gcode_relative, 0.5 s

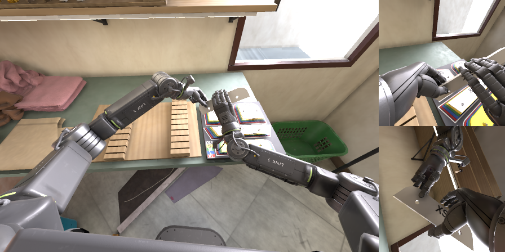R 575 -83 188, 97 -9 -23, 24 56 79, 63, tips 13 2 104, 18 77 105, 4 77 105, -10 78 102, -23 79 90. L 585 -27 164, -23 -70 -67, -97 13 19, 0, tips 12 -34 105, 21 -46 106, 6 -46 105, -9 -36 47, -18 -35 43. Base. Head 4 51. Camera 130 5 582, 63 5 -78, 8 -100 0

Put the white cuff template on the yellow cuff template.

T1 G91 G1 X0.0 Y0.0 Z0.0 A0.0 B0.0 C0.0 S52.3
T1 M100 (thumb) 0.0 5.8 0.1
T1 M100 (index) 0.0 -5.5 0.1
T1 M100 (middle) 0.0 -4.0 0.0
T1 M100 (ring) 0.0 -6.6 0.0
T1 M100 (little) 0.0 -8.4 1.8
T2 M100 (thumb) 1.1 -0.7 -0.8
T2 M100 (middle) -0.2 0.8 -1.0
